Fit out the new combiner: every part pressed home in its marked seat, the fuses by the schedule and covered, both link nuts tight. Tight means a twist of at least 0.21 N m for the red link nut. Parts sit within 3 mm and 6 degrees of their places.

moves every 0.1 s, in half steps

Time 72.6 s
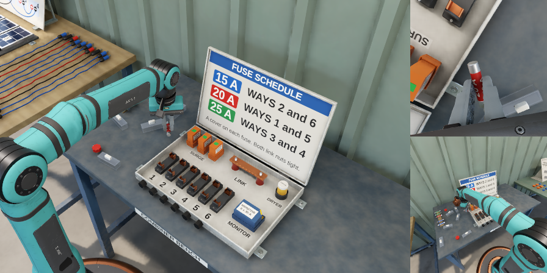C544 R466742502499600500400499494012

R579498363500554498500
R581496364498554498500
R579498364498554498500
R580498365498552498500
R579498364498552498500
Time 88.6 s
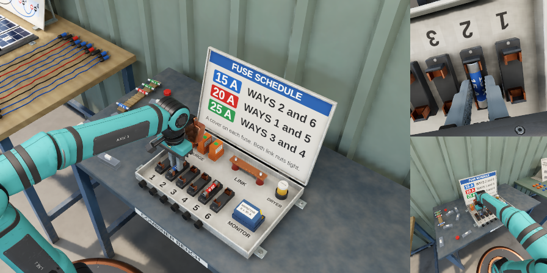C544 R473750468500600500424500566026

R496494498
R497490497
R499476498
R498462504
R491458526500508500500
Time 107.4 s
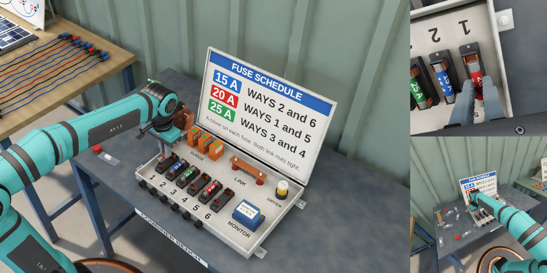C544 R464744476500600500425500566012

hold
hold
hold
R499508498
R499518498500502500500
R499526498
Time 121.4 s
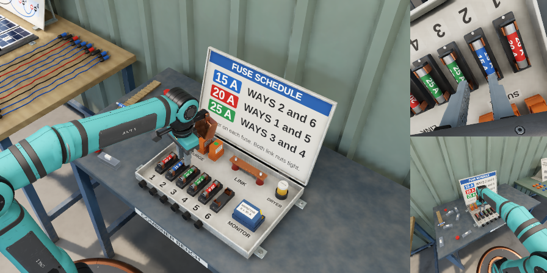C544 R478742470500600499443500582026

R406498620502552501500
R406498621502552501500
R406498621502552501500
R406498621502554501500
R407500621502554501500
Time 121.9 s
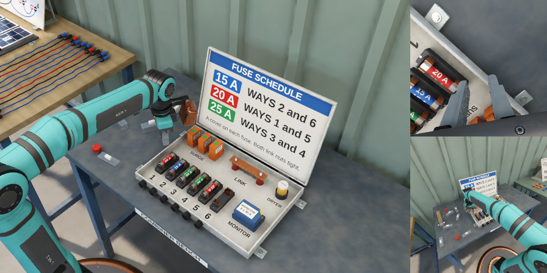C544 R461742493500600499475501597026

R407500620502554501500
R405498621502552500500
R406498620502552502500
R407498622502552502500
R407500621500552502500
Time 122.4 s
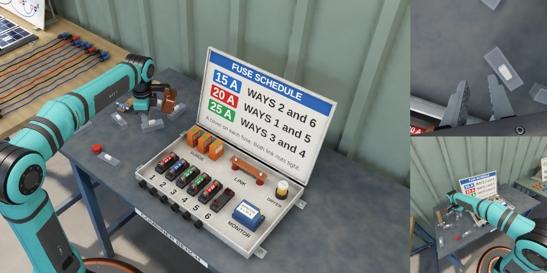C544 R443742516500600500509500600026

R407498621500552500500
R407498621500552500500
R408500621502552501500
R411504616503552501500
R416508608501548502500
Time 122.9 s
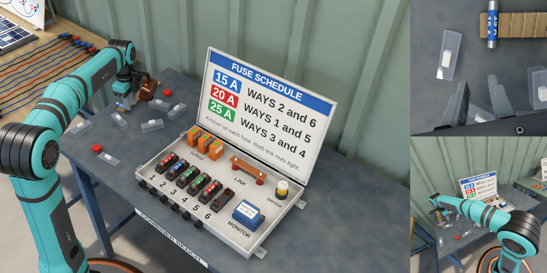C544 R426742540500600500543500590026

R431514588501540502500
R450518562501528502500
R470516535
R487508516
hold
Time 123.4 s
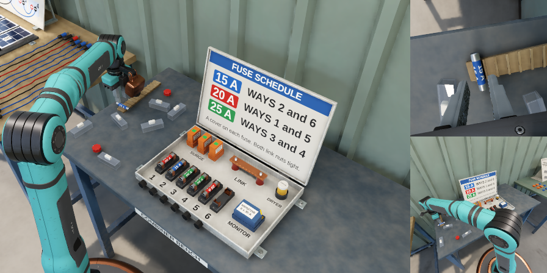C544 R416745552500600500559500581026

hold
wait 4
R503498498
hold
hold
R500498497
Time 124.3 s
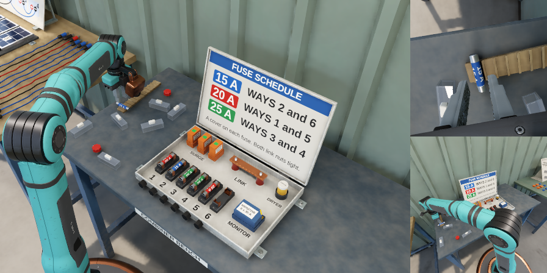C544 R416745552500600500559500581026

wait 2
R499512498
R499524498
R499538498
R499542498
R500538497
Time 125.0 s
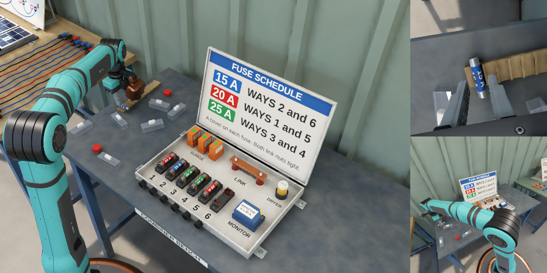C544 R416750552500600500559500581026

R500532497
hold
hold
hold
hold
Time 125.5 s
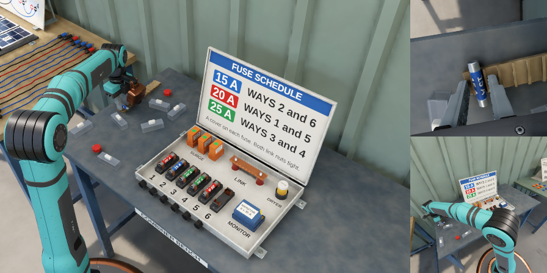C544 R416754552500600500559500581026

hold
R499498498500500500474
hold
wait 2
R500486497
R502466496
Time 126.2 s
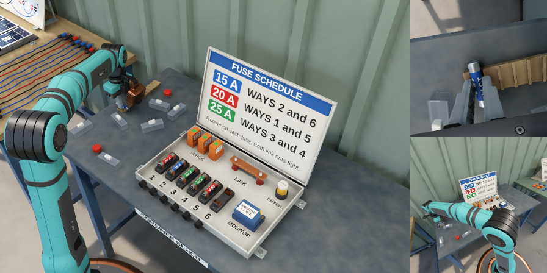C544 R416754552500600500559500581012

R513444483500498500500
R532428462500494500500
R553430434500488500500
R574444410500480500500
R584466393500472500500
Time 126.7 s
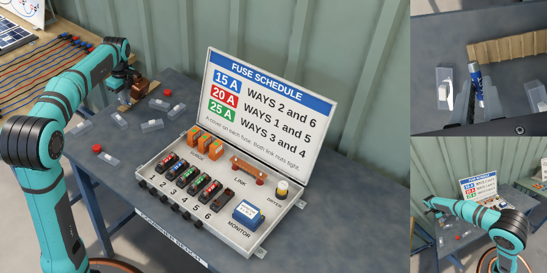C544 R422743545499600500555500584012

R590482386500464500500
R592494381499458498500
R595496381499454498500
R596498380499452498500
R595498381499450498500
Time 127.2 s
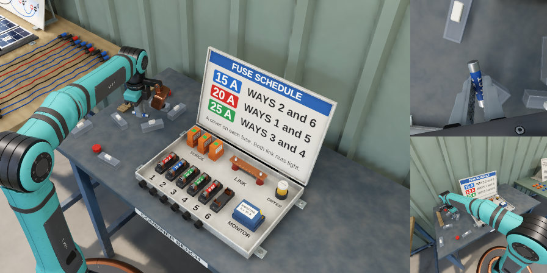C544 R440742523499600500531500595012

R596498381499448498500
R594498381500448498500
R594498379500448498500
R594498379500448498500
R595498380500448498500
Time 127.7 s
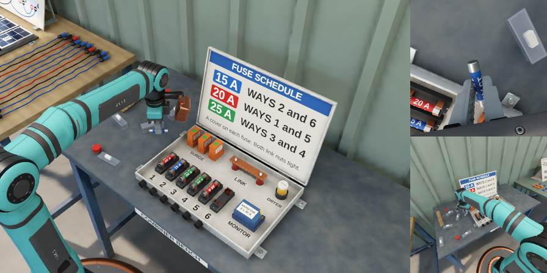C544 R458742501499600500497500600012

R596498381500448498500
R594498381500448498500
R593498380498448498500
R595498381499448498500
R596498381498448499500
